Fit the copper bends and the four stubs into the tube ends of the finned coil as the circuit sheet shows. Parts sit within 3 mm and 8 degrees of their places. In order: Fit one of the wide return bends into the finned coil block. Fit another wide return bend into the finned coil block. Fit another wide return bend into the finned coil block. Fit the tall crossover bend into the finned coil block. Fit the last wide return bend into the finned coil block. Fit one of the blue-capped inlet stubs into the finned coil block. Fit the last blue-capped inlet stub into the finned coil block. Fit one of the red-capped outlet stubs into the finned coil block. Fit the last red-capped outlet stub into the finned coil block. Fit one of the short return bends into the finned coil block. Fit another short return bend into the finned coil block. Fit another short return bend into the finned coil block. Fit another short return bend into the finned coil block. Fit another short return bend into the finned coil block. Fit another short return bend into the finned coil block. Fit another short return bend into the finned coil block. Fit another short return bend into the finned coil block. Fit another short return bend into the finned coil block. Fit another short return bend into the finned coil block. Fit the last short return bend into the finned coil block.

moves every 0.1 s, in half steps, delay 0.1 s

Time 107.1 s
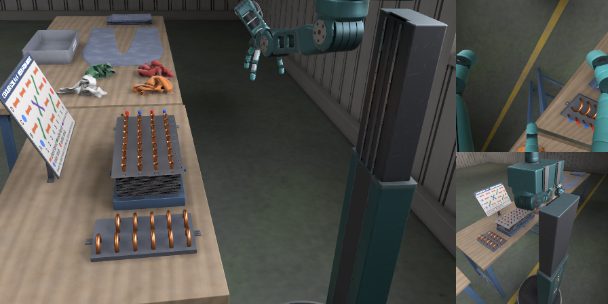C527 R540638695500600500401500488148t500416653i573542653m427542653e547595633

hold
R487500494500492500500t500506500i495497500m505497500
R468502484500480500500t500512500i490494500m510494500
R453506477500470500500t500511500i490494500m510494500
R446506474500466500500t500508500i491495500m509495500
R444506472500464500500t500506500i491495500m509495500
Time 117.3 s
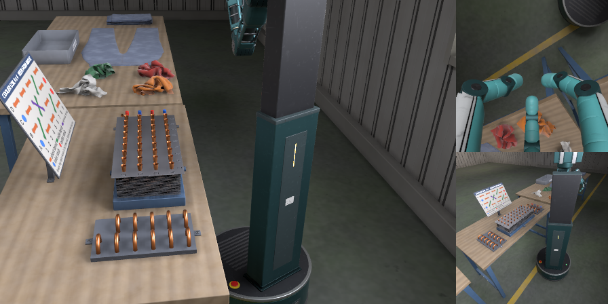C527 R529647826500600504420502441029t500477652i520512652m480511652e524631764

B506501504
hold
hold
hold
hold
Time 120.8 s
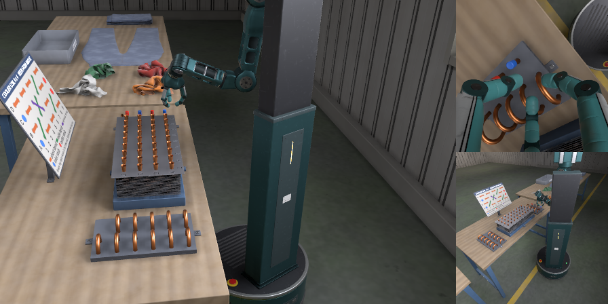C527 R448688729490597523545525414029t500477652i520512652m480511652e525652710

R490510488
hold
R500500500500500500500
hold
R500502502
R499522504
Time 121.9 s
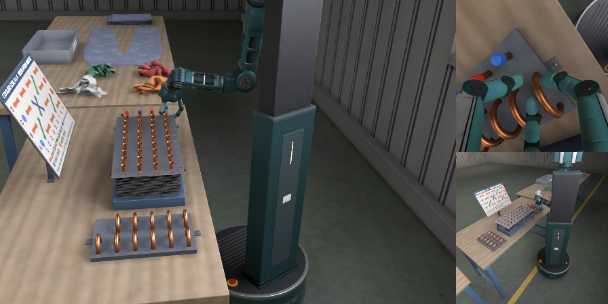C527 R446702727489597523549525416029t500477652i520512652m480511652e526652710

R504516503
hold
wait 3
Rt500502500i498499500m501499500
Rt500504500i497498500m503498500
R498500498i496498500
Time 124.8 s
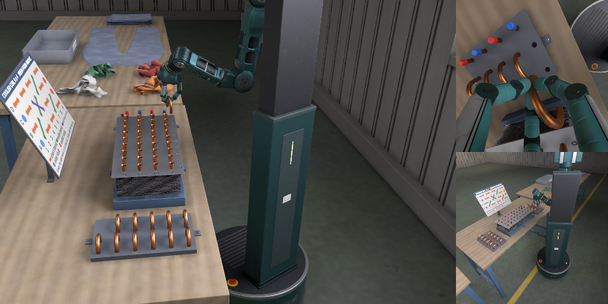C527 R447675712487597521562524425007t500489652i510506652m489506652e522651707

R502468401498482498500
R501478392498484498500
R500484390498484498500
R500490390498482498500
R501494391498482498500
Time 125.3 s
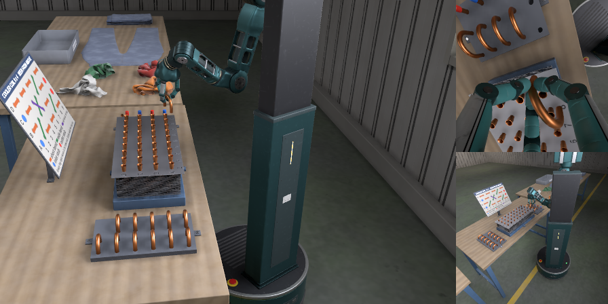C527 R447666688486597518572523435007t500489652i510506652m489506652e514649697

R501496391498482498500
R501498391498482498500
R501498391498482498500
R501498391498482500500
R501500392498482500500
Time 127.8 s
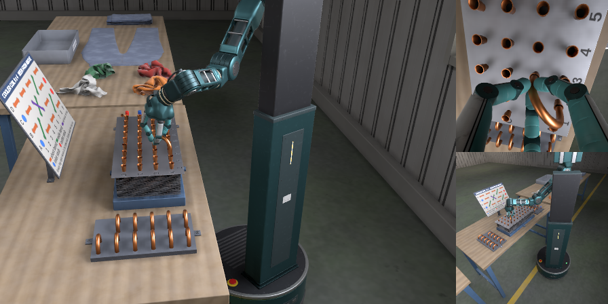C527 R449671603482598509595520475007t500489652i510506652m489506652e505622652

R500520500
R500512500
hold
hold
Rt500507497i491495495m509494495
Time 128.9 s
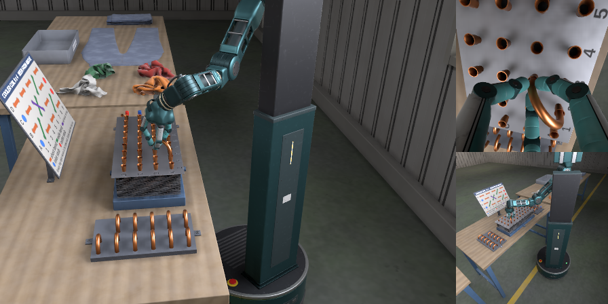C527 R449674602482598509595520475011t500486652i512507652m487507652e505622652

Rt500491500i507504500m493504500
hold
Ri504502500
R500494500
R499474496
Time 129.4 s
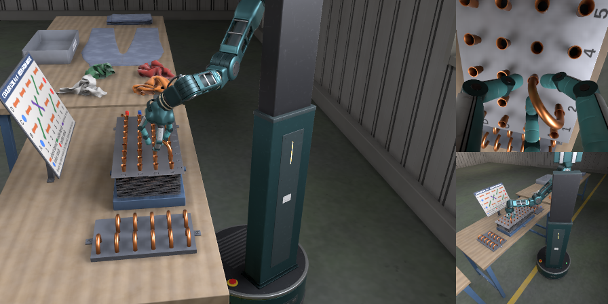C527 R449674602482598509595520475028t500477652i519511652m481511652e505622652

R499454492
R500450502500504500500
R496460522500508500500
R491478559500512500500
R488494591500516500500
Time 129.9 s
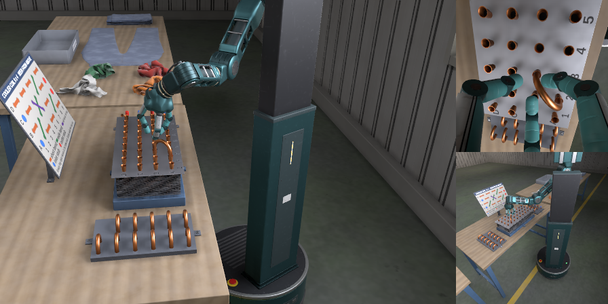C527 R448663605482598509594520471029t500477652i520511652m480512652e505621652

R487506607500518500500
R487512607502518500500
R487514607502518500500
R487512605502518500500
R487512605502518500500
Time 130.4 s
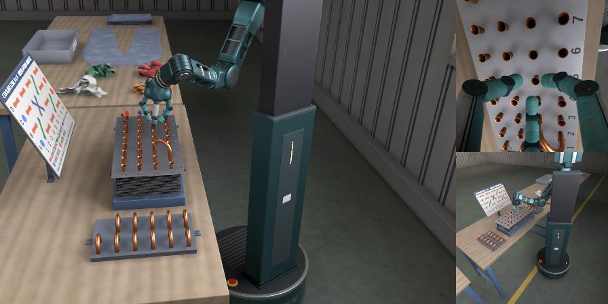C527 R445666634483598512587520456029t500477652i520511652m480512652e505635668

R487512605502518500500
R487512605502518500500
R487512607502518500500
R487512607502518500500
R487514605502520502500
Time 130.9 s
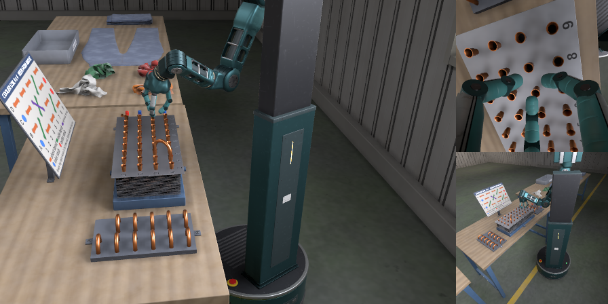C527 R441669663485598515579521442029t500477652i520511652m480512652e506643684

R487514605502520502500
R487518603504518503500
R486530599504518503500
R487542597502518502500
R489552594502518500500
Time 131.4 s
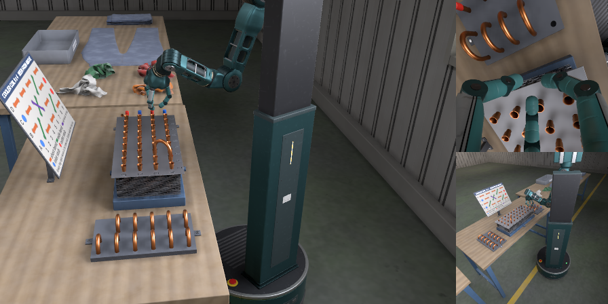C527 R437674689486597518568523430029t500477652i520511652m480512652e509648697

R490554592502518502500
R488556589504518503500
R490556588504516503500
R492554580502516502500
R494554568501514504500
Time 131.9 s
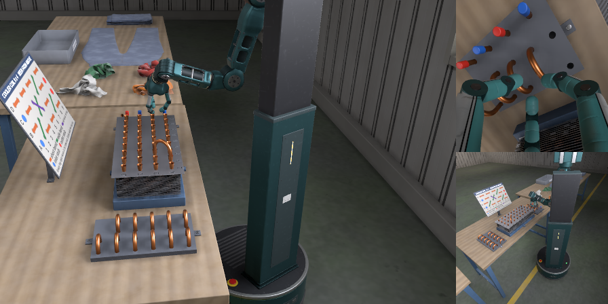C527 R434690716489597522554524419029t500477652i520511652m480512652e512649705

R500554543502508502500
R506554521502504502500
R506544509
R505532505
R504518503
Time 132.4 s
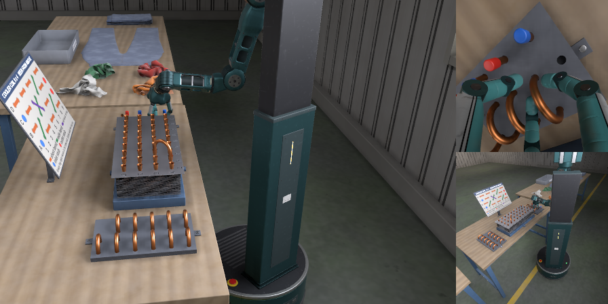C527 R434704725489597523548526416029t500477652i520511652m480512652e514650708

hold
hold
hold
Rt500504500i497498500m503498500
R498498498
Rt500504500i497498500m503498500
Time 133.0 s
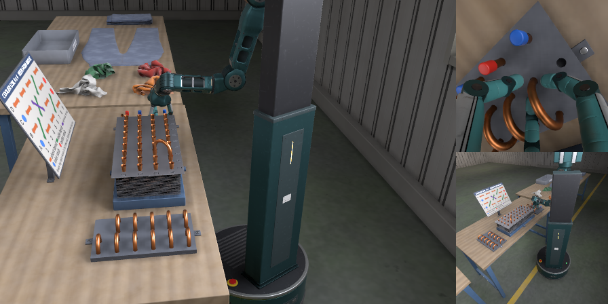C527 R434705725489597523549526416028t500478652i519511652m481511652e515650708

Rt500504500i496498500m504498500
Rt500504500
Rt500504500i496498500m504498500
Rt500504500i496498500m504498500
Rt500504500i496498500m504498500
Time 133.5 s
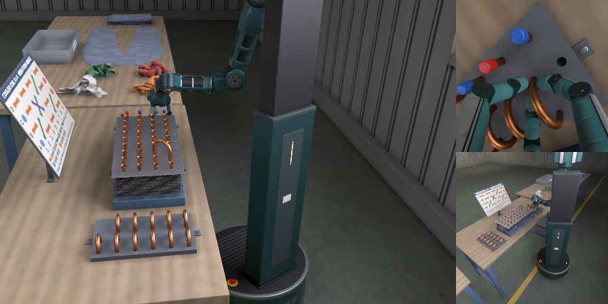C527 R434705725489597523549526416015t500485652i514508652m486508652e514650708

Rt500504500i496498500m504498500
Rt500499500i498499500m500500501
Rt500503498i495497497m505497497
Rt500507496i490494494m510494494
Rt500509495i489494493m512493492
Rt500508496m511494493
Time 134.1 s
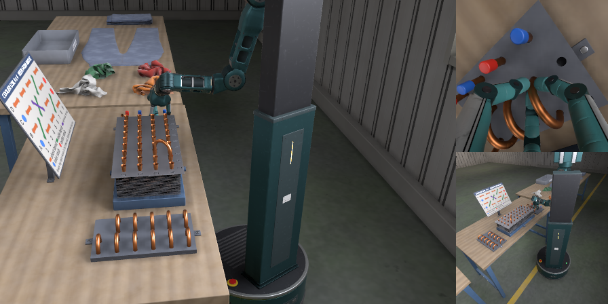C527 R434705725489597523549526416008t500488652i511506652m489507652e514650708

R500486500500498498500
R500462498498496498500
R501440486498490498500i489494494m511493494
R504422468498482498500t500508496m511493493
R505412452498474498500i489493493
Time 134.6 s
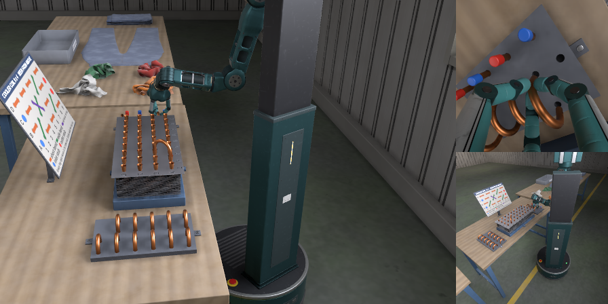C527 R434697724489597522552525418007t500489651i510506652m489506652e515650708

R504410446499470496500t500509496m512493493
R502414443499470496500
R503420440499470496500
R505430428499470496500
R505444414498470498500
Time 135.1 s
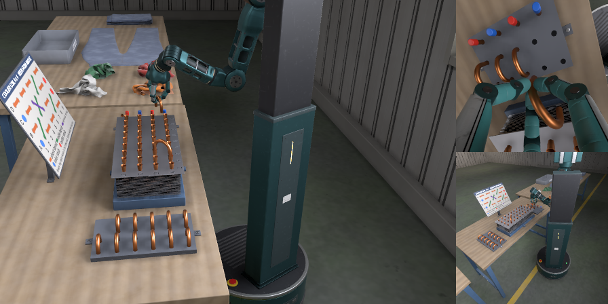C527 R435674709486597518573522435007t500489651i510506652m489506652e513650705

R505464403498470498500
R506480397498468498500
R508492400498470498500
R507500406498474498500
R505504418498476498500
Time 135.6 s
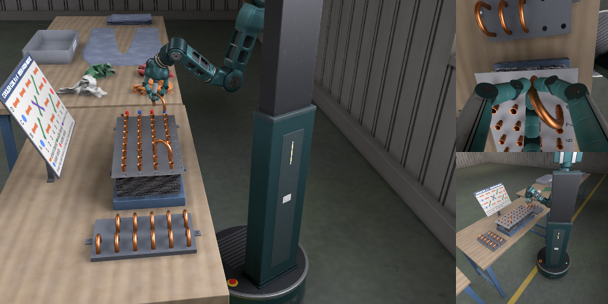C527 R437665683484598513589521459007t500489651i510506652m489506652e510648697

R504506432498480500500
R503508448498484500500
R503508462498488500500
R502506478498492500500
R499504492
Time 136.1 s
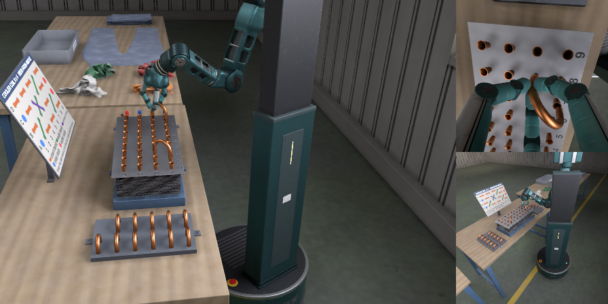C527 R439667665482598510595520475007t500489651i510506652m489506652e510647691

hold
R500500500
hold
R502502500502502502500
R502508500501502504500
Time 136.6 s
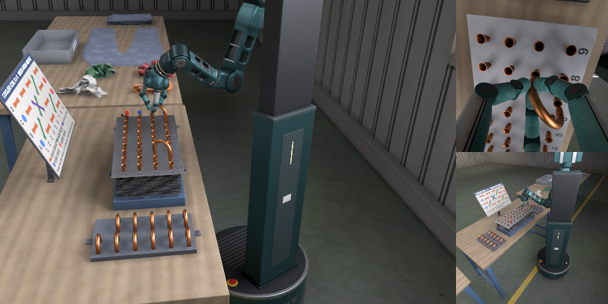C527 R439667664482598509595519476007t500489651i510506652m489506652e510647691

R502516500501502504500
R502522500
R500524500
R500522500
R500516500
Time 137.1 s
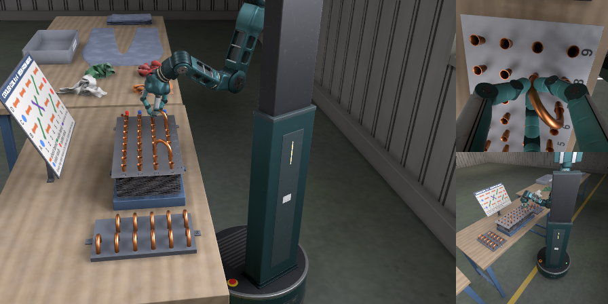C527 R439672664480597511594522475007t500489651i510506652m489506652e512648693

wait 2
Rt500507497i491494495m509494495
Rt500502499i497498499m503498499
Rt500499500i501500500m499500500
Rt500499500i501501500m499501500
Rt500498500i501501500m499501500
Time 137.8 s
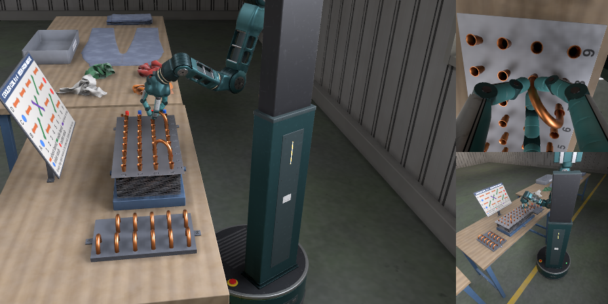C527 R439674664480597510594522475010t500487652i512507652m488507652e513648693

Rt500498500i502501500m498501500
Rt500494500i505503500m495503500
Rt500492500i507504500m493504500
Rt500493500
Ri504502500
R500496500
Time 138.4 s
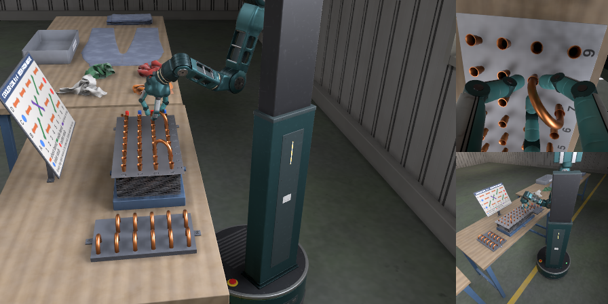C527 R439674664480597510594522475025t500479652i518510652m482511652e513648693

R499476496
R499454492500502500500
R496450501500506500500
R491462519500512500500
R483488552500522500500
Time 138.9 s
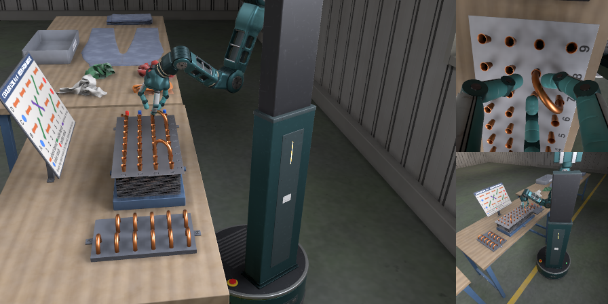C527 R439666663480597511594522473029t500477652i520511652m480511652e510646690

R475514581500530500500
R473536593500532500500
R473546593500532500500
R471550590500532502500
R472550588502532502500
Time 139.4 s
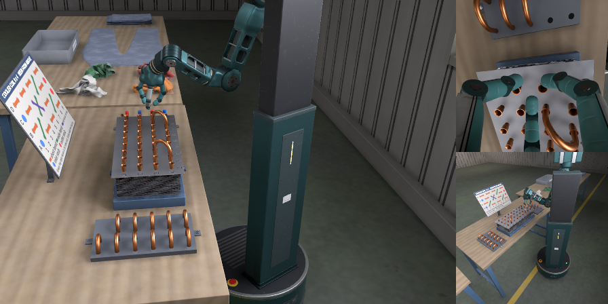C527 R433669681483598515585522452029t500477652i520511652m480511652e508647696

R474552587502532502500
R474554587501532504500
R474556587501532504500
R475556585501532504500
R478554575504528503500
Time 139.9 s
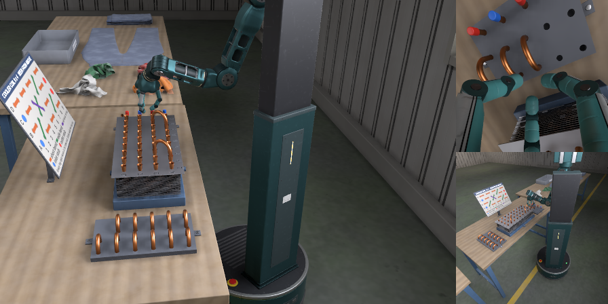C527 R425685708487597520564523427029t500477652i520511652m480511652e505647703

R483552562504524503500
R493554539502516502500
R502554521
R506544511502502502500
R507532505
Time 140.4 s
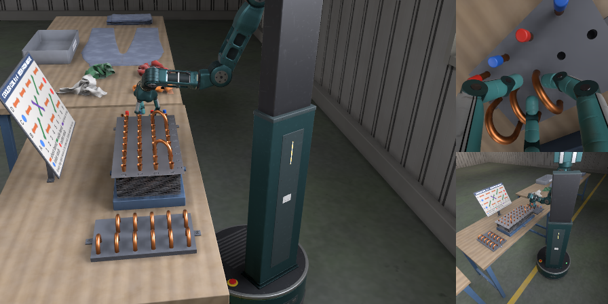C527 R421701722490597523549525416029t500477652i520511652m480511652e501646706

R504516501
hold
hold
Rt500502500i498499500m502499500
Rt500504500i497498500m504498500
Ri497498500
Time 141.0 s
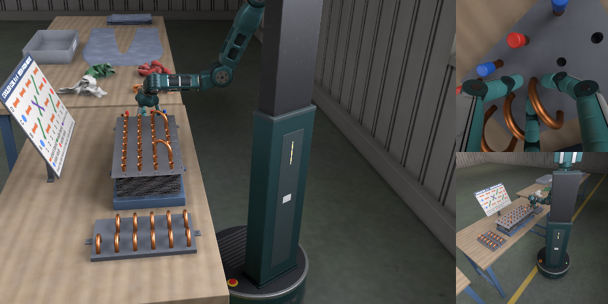C527 R422705723489597523548526416028t500478652i519511652m481511652e502646706

R500500500t500504500i496498500m504498500
Rt500504500i496498500m504498500
Ri496498500m504498500
Rt500504500i496498500m504498500
Rt500504500i496498500m504498500
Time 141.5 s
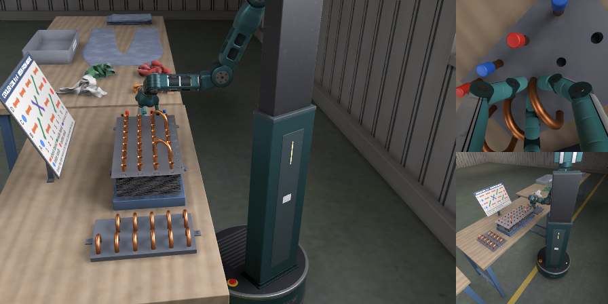C527 R422705723489597523548526416015t500484652i514508652m486508652e501646706

Rt500504500i496498500m504497500
Rt500504500i498499500m501500500
Rt500502498i495497497m505497497
Rt500506496i490494494m510494493
R500496500t500509494i486492491m515492491
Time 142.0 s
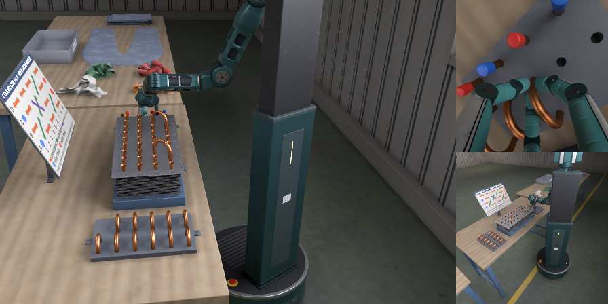C527 R422705723489597523548526416008t500488652i511506652m489506653e501646706

R500474498498498500500i487493492m513492492
R501448492498494500500t500509496
R504426476498488498500t500508496
R505412458498482498500
R505406448498480498500
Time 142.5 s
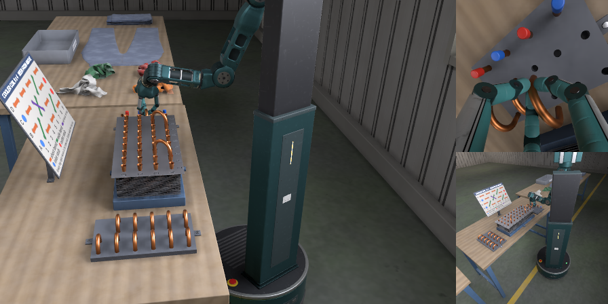C527 R422695720489597522552525418007t500488651i510506652m490506652e503647706

R506406442499480496500
R506414434499480496500
R505424426498480498500
R507436416498480498500
R509446406498478498500
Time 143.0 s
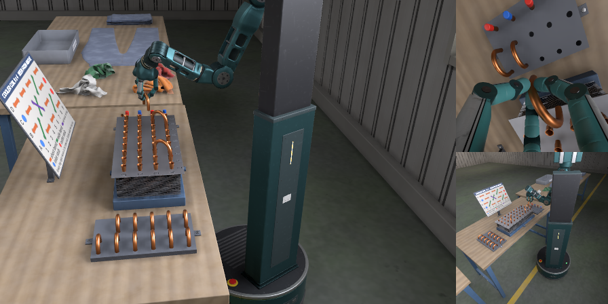C527 R424671703486597518568523430007t500488651i510506652m490506652e501645700

R510450402500478498500
R510454400500480498500
R510468398498480498500
R510488398498480498500
R511504396498480498500
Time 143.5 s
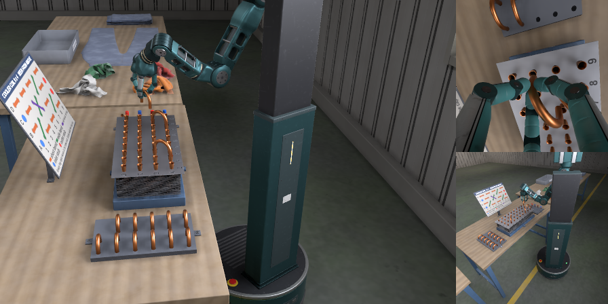C527 R427658676484598516581522445007t500488651i510506652m490506652e497641688

R511516394498478498500
R509520392498478498500
R511520394498480500500
R510518398498480500500
R509518406498482500500
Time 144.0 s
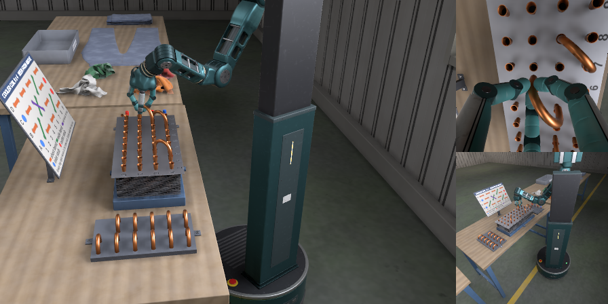C527 R431662645483598512591520463007t500488651i510506652m490506652e498636676

R508516422498484500500
R507514438498486500500
R504512454498490502500
R504512468498494500500
R501506482
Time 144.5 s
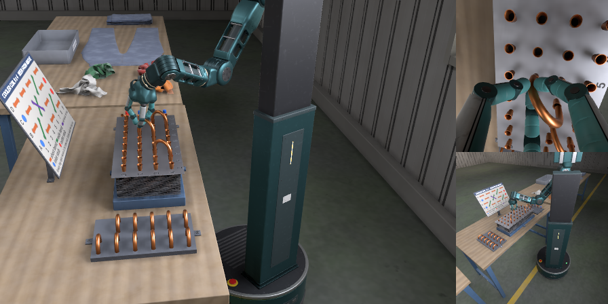C527 R432666627482598510595520474007t500488651i510506652m490506652e499631667

R501502496
hold
hold
hold
hold
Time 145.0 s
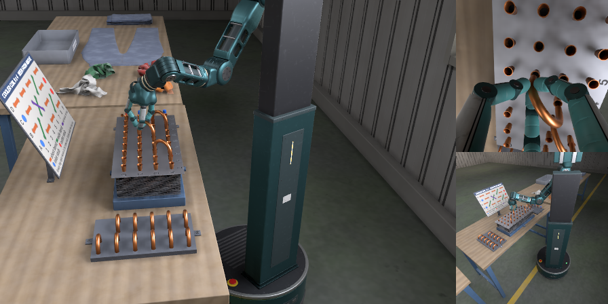C527 R433667625483598509595519475007t500488651i510506652m490506652e499631666

R502506500
R502512498
R502518498
R500522500
R500524502
R500520500
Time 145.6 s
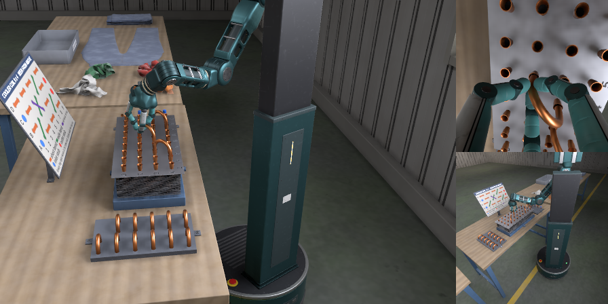C527 R433671625483598509595519475007t500488651i510506652m490506652e499631667

R500512500
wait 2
Rt500504498i494496496m506496496
Rt500501500i499500500m501500500
Rt500499500i501500500m499500500
Rt500498500i501501500m499501500
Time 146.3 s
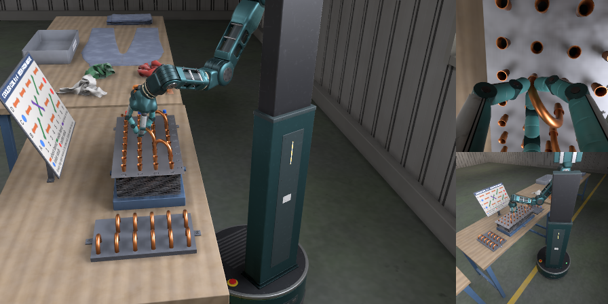C527 R433674625482598509595519475009t500488651i511506652m489506652e499632667

Rt500498500i502501500m498501500
R500500500t500497500i502501500m498501500
Rt500492500i507504500m493504500
Ri507504500m493504500
Rt500495500
